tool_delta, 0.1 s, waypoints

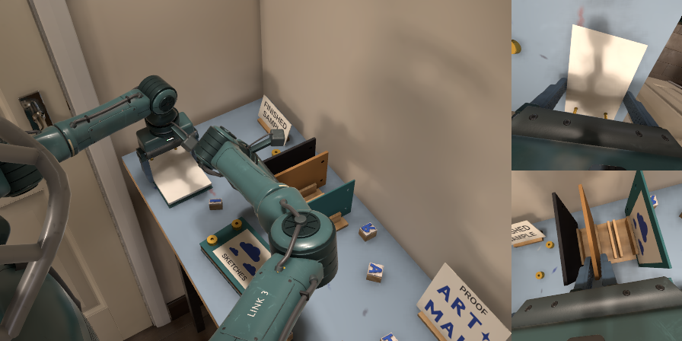R 4 893 730, 47 83 28, 50 1 -86, 15. L -221 954 841, 0 100 0, -85 0 -52, 102. Base. Camera 978, -3 76 65, 100 4 0

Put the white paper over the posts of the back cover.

R500500499502499499500 L500500504500501499494 B500500500
